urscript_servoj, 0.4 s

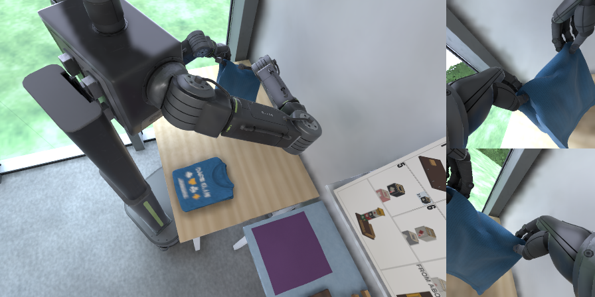R joints 59 46 -81 106 31 -45 55, 552 -98 1086, 15 16 -98, 90 38 20, 4, tips 13 34 103, 23 50 106, 3 52 106, -11 45 102, -23 45 91. L joints 8 0 -29 116 -17 -79 36, 495 38 1085, 21 -13 -97, -97 -11 -20, 2, tips 16 -37 102, 19 -52 105, 3 -51 105, -11 -47 102, -23 -47 92. Torso joints 942. Base. Camera -135 -461 1803, 39 27 -88, 68 -72 9
servoj([1.0352, 0.7962, -1.4139, 1.8492, 0.5495, -0.7768, 0.9615]) # right
rq_move(242) # right
set_thumb([0.013, 0.034, 0.103]) # right
set_index([0.023, 0.050, 0.106]) # right
set_middle([0.003, 0.052, 0.106]) # right
set_ring([-0.011, 0.045, 0.102]) # right
set_little([-0.023, 0.045, 0.091]) # right
servoj([0.1351, 0.0020, -0.5098, 2.0332, -0.3016, -1.3702, 0.6248]) # left
rq_move(248) # left
set_thumb([0.016, -0.037, 0.102]) # left
set_index([0.019, -0.052, 0.105]) # left
set_middle([0.003, -0.051, 0.105]) # left
set_ring([-0.011, -0.047, 0.102]) # left
set_little([-0.023, -0.047, 0.092]) # left
set_torso([0.942])
set_base([0.000, 0.000, 0.0000])

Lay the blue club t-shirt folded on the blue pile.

servoj([0.9640, 0.8498, -1.3408, 1.9437, 0.3901, -0.9174, 1.1572]) # right
rq_move(255) # right
set_thumb([0.017, 0.061, 0.089]) # right
set_index([0.017, 0.033, 0.098]) # right
set_middle([0.004, 0.041, 0.101]) # right
set_ring([-0.010, 0.045, 0.102]) # right
servoj([0.2502, 0.0311, -0.5214, 1.9426, -0.1581, -1.3099, 0.5217]) # left
rq_move(255) # left
set_thumb([0.016, -0.058, 0.090]) # left
set_index([0.017, -0.034, 0.098]) # left
set_middle([0.003, -0.044, 0.101]) # left
set_ring([-0.010, -0.047, 0.102]) # left
set_base([0.000, 0.000, 0.0002])
